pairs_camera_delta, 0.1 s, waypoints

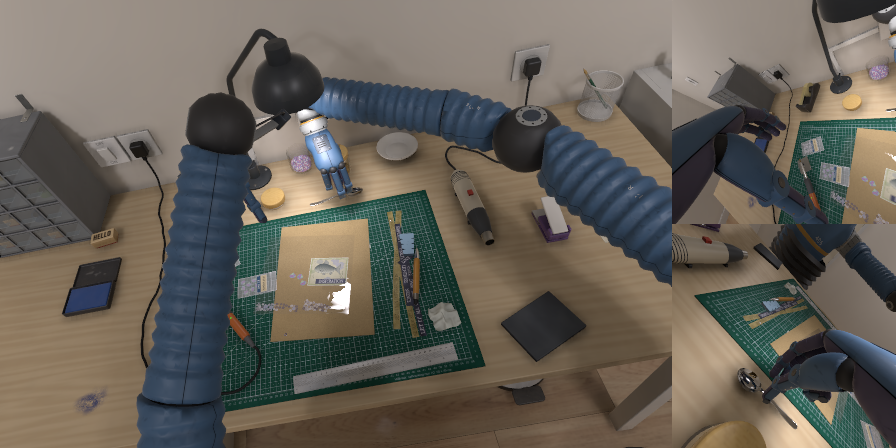R 12 -94 1088, 21 61 76, 28 71 -65, 16, tips 15 26 144, 24 58 142, 6 58 142, -9 32 70. L -178 -38 777, 16 62 76, 77 40 -49, 116, tips 15 27 139, 23 -111 142, 6 -111 142, -11 -112 137. Camera 1574, -16 -62 -77

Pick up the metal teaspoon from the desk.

R: position x=-8 y=+6 z=+7 rotation rx=+0.3 ry=-0.5 rz=+0.0 thumb thumb_x=+0 thumb_y=-1 thumb_z=+0 index index_x=+0 index_y=+0 index_z=+0 middle middle_x=+1 middle_y=+0 middle_z=+0 ring ring_x=+0 ring_y=+0 ring_z=-1 | L: position x=+0 y=+0 z=-1 rotation rx=+0.1 ry=-0.1 rz=+0.0
